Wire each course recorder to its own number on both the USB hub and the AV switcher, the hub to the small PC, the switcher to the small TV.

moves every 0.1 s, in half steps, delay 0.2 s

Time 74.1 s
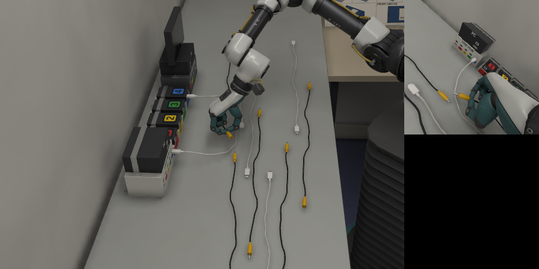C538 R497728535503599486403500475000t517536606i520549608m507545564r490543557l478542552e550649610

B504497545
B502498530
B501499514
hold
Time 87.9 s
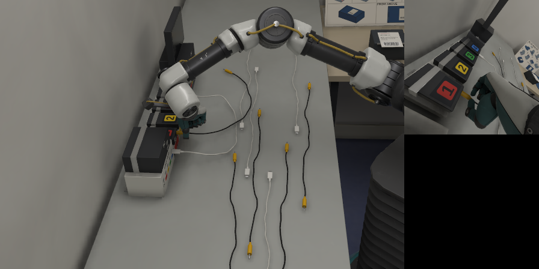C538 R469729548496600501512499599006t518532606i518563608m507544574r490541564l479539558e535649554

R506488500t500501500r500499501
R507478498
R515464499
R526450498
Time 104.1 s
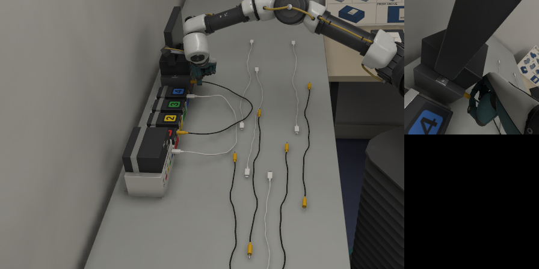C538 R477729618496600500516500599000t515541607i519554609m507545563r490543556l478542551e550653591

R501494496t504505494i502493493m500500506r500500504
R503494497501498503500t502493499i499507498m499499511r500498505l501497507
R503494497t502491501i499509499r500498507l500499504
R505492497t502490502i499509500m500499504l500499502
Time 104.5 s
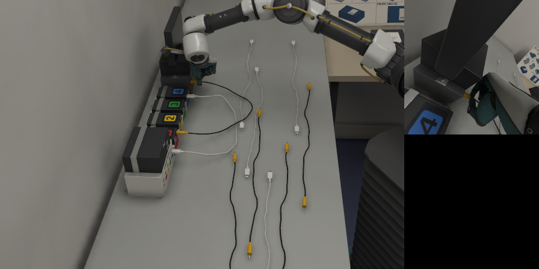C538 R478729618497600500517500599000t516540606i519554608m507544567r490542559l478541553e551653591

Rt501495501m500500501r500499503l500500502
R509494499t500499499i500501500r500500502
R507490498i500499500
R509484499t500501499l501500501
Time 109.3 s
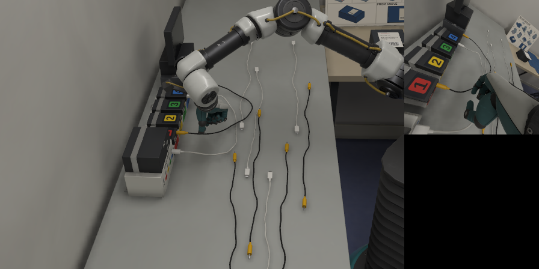C538 R486721539486599496547510588007t518531606i518563608m506543574r490540566l479539559e545644557

R539498462505560497500
R539502464505562497500
R535508463503562497500
R533510464503562497500
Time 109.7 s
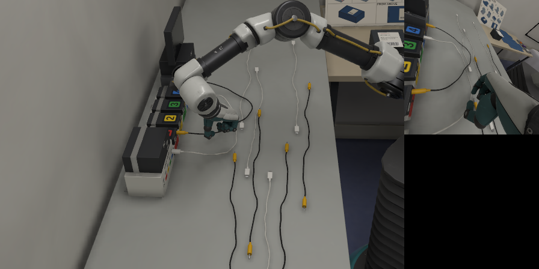C538 R493722533487599505575506566007t518531606i518563608m506543574r490540566l479539559e543645550

R530516466503560497500
R528518465503560497500
R526524466501560496500
R523530468502560494500
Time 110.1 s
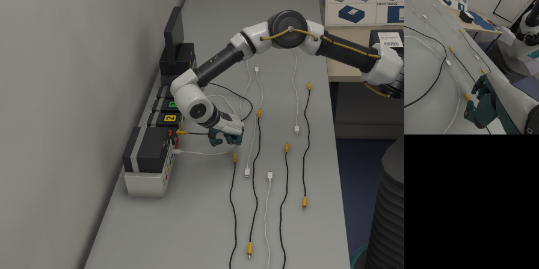C538 R498725526493599511596503529007t518531606i518563608m506543574r490540566l479539559e541649546

R519534473501550496500
R515532480501538498500
R510520489500520500500
hold
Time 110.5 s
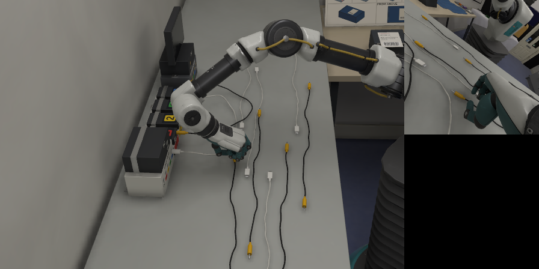C538 R502732520500599514600500495007t518531606i518563608m506543574r490540566l479539559e539654546

hold
hold
hold
R515490507498498499500
R521488513498496499500
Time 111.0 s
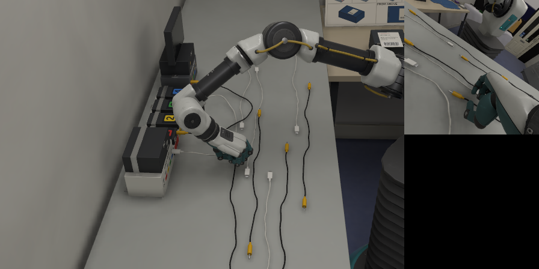C538 R502733520501599514600500492007t518531606i518563608m506543574r490540566l479539559e538654546

R513506517500496500500
R499532516500496500500
R492544512
R494534506500498500500
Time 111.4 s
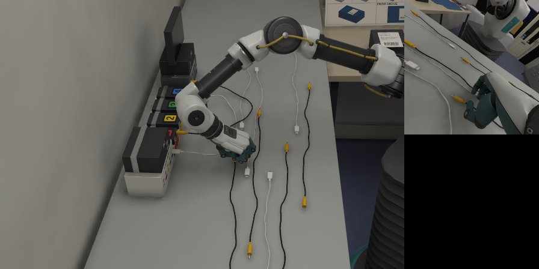C538 R504737523501599513600500494007t518531606i518563608m506543574r490540566l479539559e539655549

R499516502
hold
hold
Rt499505500i500495500
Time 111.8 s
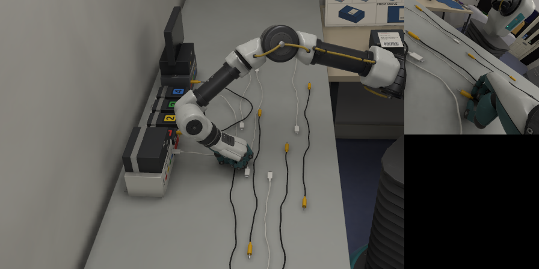C538 R503740523501599513600500495007t518531606i518563607m506543574r490540566l479539559e537657548

hold
Rt500504500i500495500
Ri500495500
hold
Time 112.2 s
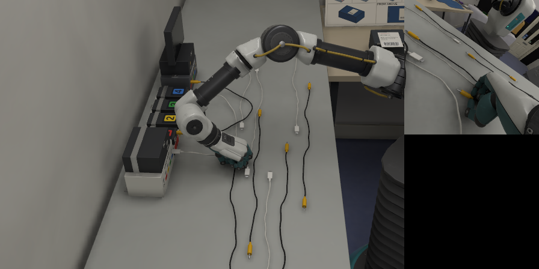C538 R503740523501599513600500495001t517536606i518559608m506543574r490540566l479539559e537657548

Rt500501500i501495500
Rt500502500i501495500
Rt500503500i500498500
Rt500501499i500498499r500500499
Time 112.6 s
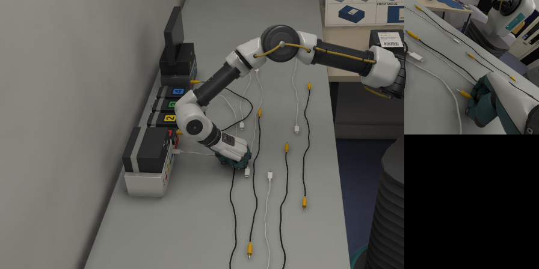C538 R503740523501599514600500495000t518537606i519554608m506543574r490540566l479539559e537657548

Rt501506496i501493496m500500498r500500497l500500498
Rt501510494i502490494m500500497
Ri502490494m500500497r500500497l501500497
Rt501510495m500500497r500500497
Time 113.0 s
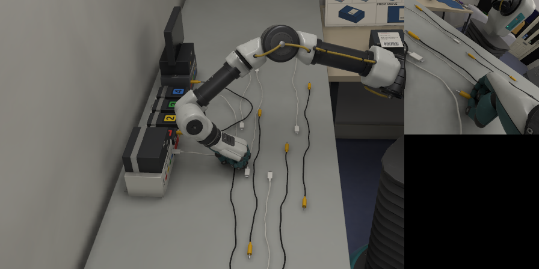C538 R503740523501599514600500495000t518538605i519553607m506543572r490540564l479540558e537657548

Rm500500497r500500497l501501498
Rm500500497r500500497l500500498
Ri501490495m500500497r500500497l500500498
hold
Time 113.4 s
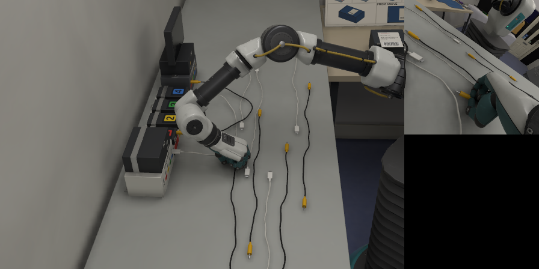C538 R503740523501599514600500495000t518538606i520552607m506543568r490540561l479540555e537657548

Ri501490494m500500497r500501497l500501498
R502494501t503518489i503484488m500501498r500501498
R502488501t503519488i503483487m500501498r500501499
R506474502500496500500t502515491i502487491m500501498r500501499l500501499
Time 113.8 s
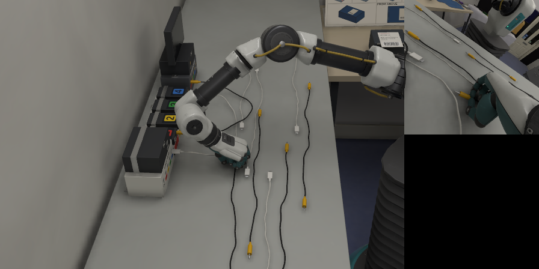C538 R503740523501599514600500495000t517538606i520551607m506544565r490541558l479541552e537657548

R513456506499492502500t502512493i502489493
R517446518496480505500t502509496i502492496m500500501r499502500
R519444533493464508500t501506497i501495497r499501501l500499501
R512462542491456510500t501504498i501496498m500499504r500500503l501499502
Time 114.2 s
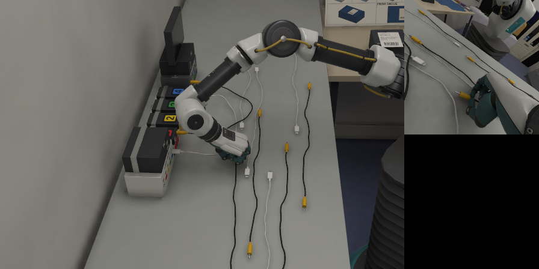C538 R504732526497599512600502505000t517538606i519551608m506544564r490542557l478542552e540653551

R498488537493460508500t501505498m500499504r500499503l501499503
R491506527496474505500t501506497i501495497r500499503
R494506513499488502500t501507497i501494497m500500502
Ri501494496
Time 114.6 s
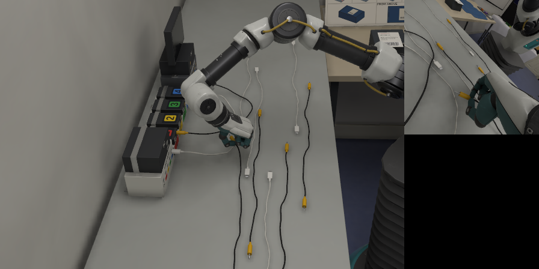C538 R504730532490599506596508527000t517537607i520552608m506543568r490541560l479540554e543650559

Rt502508496i501493496r500500499
Rt502509495i501492495m500500499
B499499499
B495496491
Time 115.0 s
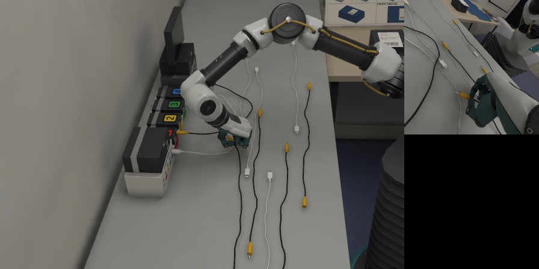C538 R503731532490599506596508528000t517538607i520552608m506544568r490541560l479540555e543650559

Rt501510494i501491494m500501499r500501499l500500499 B487489476
B478482461
Rt502512493i502490493m500500498r500501498 B473477452
B472476450
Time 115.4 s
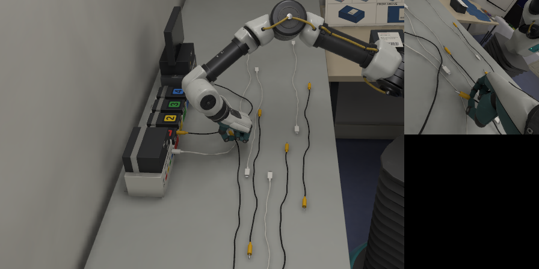C538 R505731546491599507597508522000t517538607i520552608m506544567r490542560l478540554e546650573

Rt502513493i502489493m500500498l500501499 B476479457
Ri503488492r500500499 B483486470
Rt503514492r500500499l500501499
R501496490t503515491i503487491m500500499r500500499l500500499
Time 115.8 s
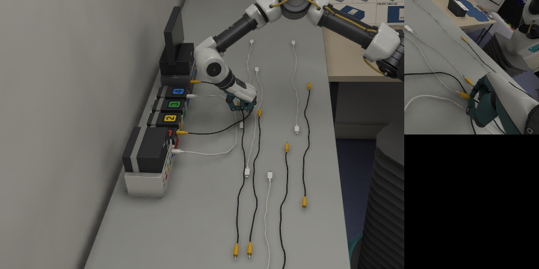C538 R512731580491599507599508510000t517538607i519552608m506544565r490542558l478541553e555650598

hold
Ri503486490m500501499r500501498l500500499
hold
hold
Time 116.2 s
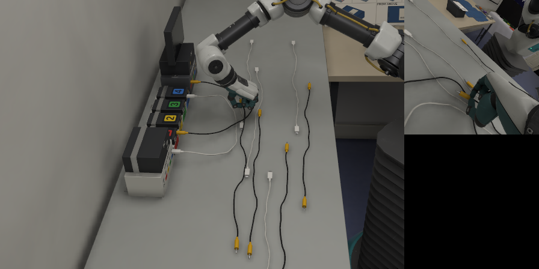C538 R512731578492599508599508510000t517538607i519552608m506545564r490543557l478541552e556650598

hold
hold
hold
hold
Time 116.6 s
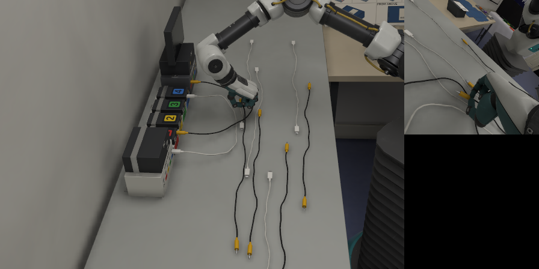C538 R512731579491599507599508510000t517538607i519552608m506545564r490543556l478541551e556650599

hold
R506486514500488500500
R510476528499474497500
R511466544499458496500
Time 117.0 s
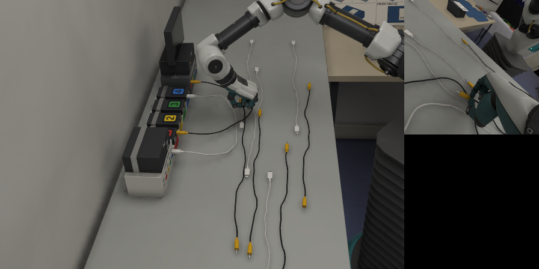C538 R512730581491599507599508515000t517538607i519552608m506545564r490543556l478541551e556650599

R508462553500448494500
R504464560502442494500t503517489i503485489m500500499
R499470563502442494500t503520487i504482487
R492478563504442495500t504523484i505480484
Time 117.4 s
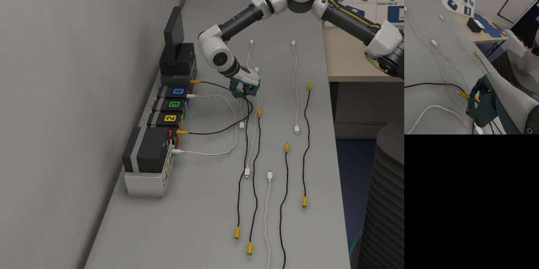C538 R513723591493600504588504548000t517538607i519552608m506545563r490543556l478541551e560648605

R486484563504442495500t504524483i505479482
R477492564504442495500i505478482
R470498566504442495500t505525482i506478481m500500501r500500501l501500500
R462508566506442496500t505525481
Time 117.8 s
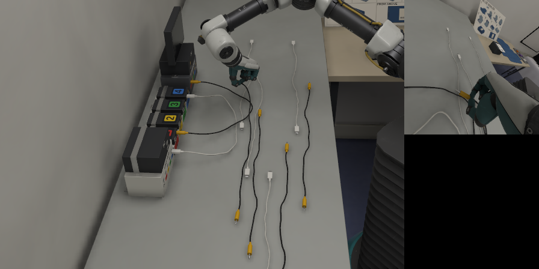C538 R510721604496600502562501578000t517538607i519552608m506545563r490543556l478541551e564649611

R454514565508442496500i506477480
R443524566508444496500t505526480i506476479
R438528562505448497500
R440526548504460499500t505527479i506476478
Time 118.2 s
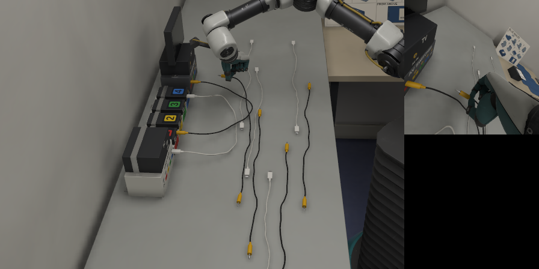C538 R501725616497600504532497595000t517539607i519552608m506545563r490543557l478541551e565652615

R452518533504474501500
R472508514501488503500t506528477i507475476
R491500503501494503500
Rt505525481i506477480m500500499r499500499
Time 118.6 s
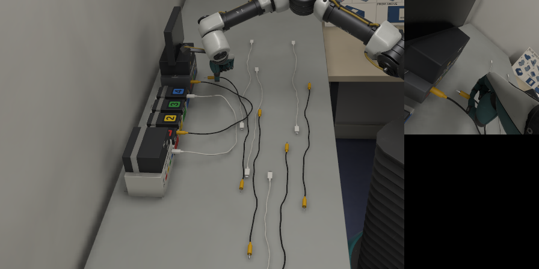C538 R491729623498600506513495599000t517539607i519552608m506545564r490543557l478541551e563654613

Rt504521485i505480484m500500498r499501498l500501499
Rt503518488i504483487l500501498
Rt503516490i504485489l500501499
hold
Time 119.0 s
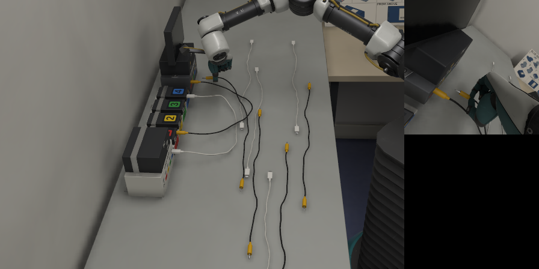C538 R491729623497600506512494599000t517539607i519552609m506545562r489544555l478542550e563654613

hold
hold
hold
hold
hold
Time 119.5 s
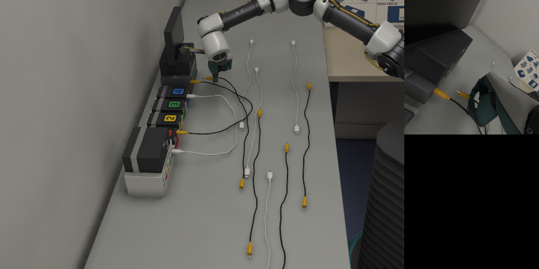C538 R491729623497600506512494599000t517538607i519552609m506545562r489544555l478543550e563654613

R491496503503504499500
R477496507506508500500
R470494509511510499500
R475494507510508501500
R482494505
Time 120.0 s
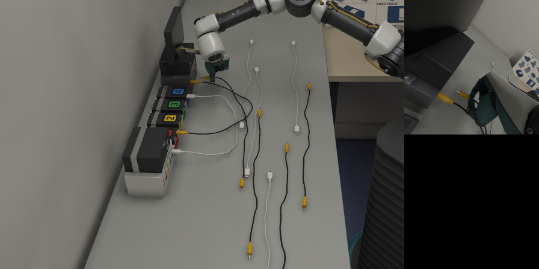C538 R487729624498599510516491598000t517538607i519552609m506545562r489544555l478543550e558654606

R487496502
R491496501
R496496501
R498496499
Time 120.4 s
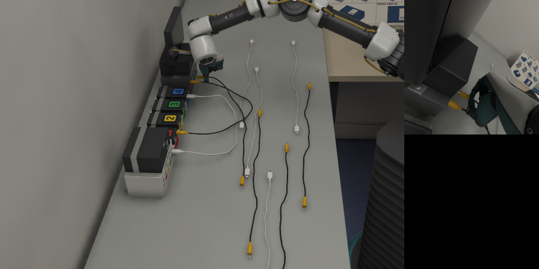C538 R483729625498599512518488598000t517538607i519552609m506545562r489544555l478543550e555655601

R498496499
R498496499
R497494501
R497494501
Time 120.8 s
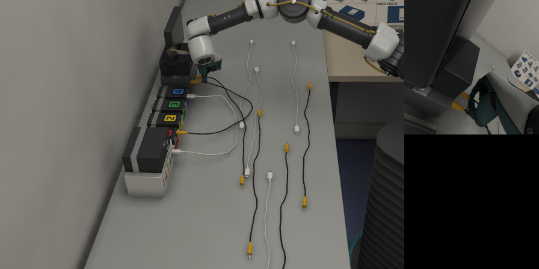C538 R482729625498599512518488598000t517538607i519552609m506545562r489544555l478543550e554655600

R497496501
R498496499t503518489i504484488m500500501r500499501l500499501
Rt504520486i505481485
R500496500t505523483i506479482
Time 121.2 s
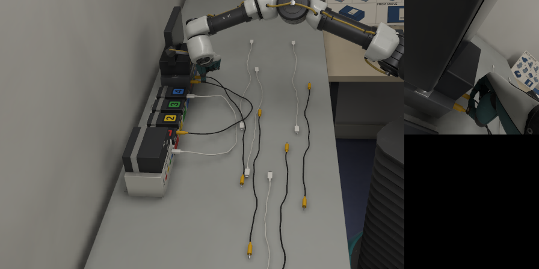C538 R481729625498599512518488598000t516539607i519552609m506545562r490543556l478542551e553656599

Rt505525480i506477479l501500500
Rt506528477i507475476
Rt506530475i507473474
R496496501
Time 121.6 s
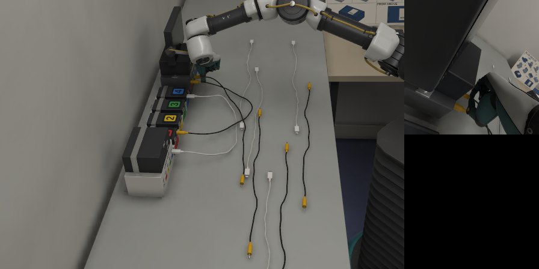C538 R481729625498599512518488598000t516539607i519552609m506545562r490543556l478542551e553656599

R489496501i508473473
R489496501t507529474
R492494499
R490496499
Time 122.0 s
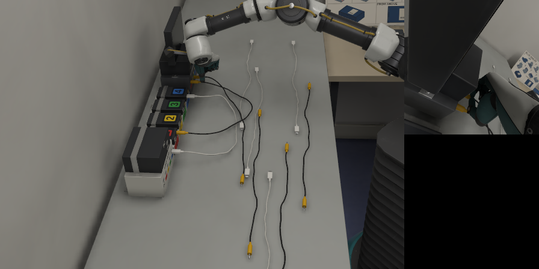C538 R480729626498599512518488598000t515540607i519553609m506545563r490543556l478542551e552657597

R490496499
R490496499
R488496498
hold
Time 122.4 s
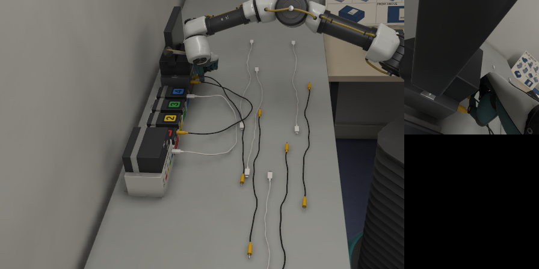C538 R479729626498599512518488598000t515541607i519554609m506545563r490543556l478542551e551658596

R488496498
R487496500
hold
hold
R490496499
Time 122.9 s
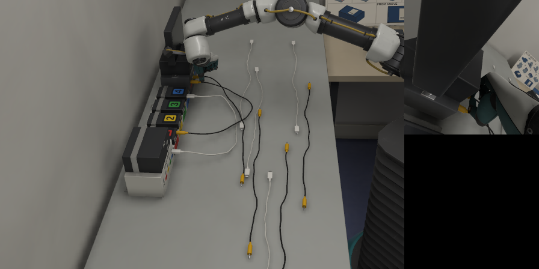C538 R479729626498599512518489598000t515541607i519554609m506545563r490543556l478542551e551659596

hold
hold
R498496499
Rt508527476i508471474
